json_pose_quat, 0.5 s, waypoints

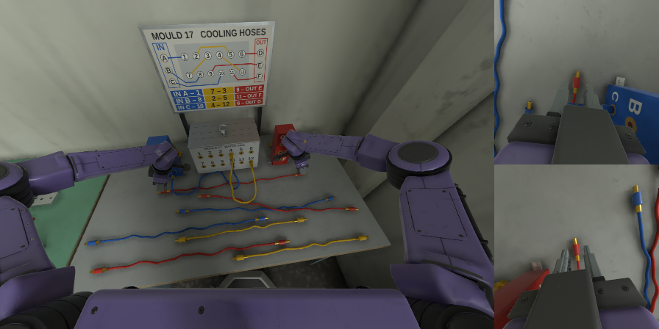R 589 -257 911, 7 -39 -92, -98 -17 0, 28. L 496 371 919, -4 39 -92, 99 11 0, 31. Base. Head 0 52. Camera 126 0 1538, 62 0 -79, 0 -100 0
{"right": {"position": [0.589, -0.257, 0.911], "rotation": [0.128, 0.750, -0.630, 0.154], "gripper": 0.028}, "left": {"position": [0.496, 0.371, 0.919], "rotation": [0.149, -0.652, -0.731, -0.133], "gripper": 0.031}, "base": [0.000, 0.000, 0.000], "head": [-0.001, 0.907]}

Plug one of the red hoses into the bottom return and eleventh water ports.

{"right": {"position": [0.590, -0.258, 0.910], "rotation": [0.130, 0.745, -0.636, 0.152]}, "left": {"position": [0.494, 0.375, 0.910], "rotation": [0.152, -0.638, -0.744, -0.129]}, "head": [0.002, 0.905]}
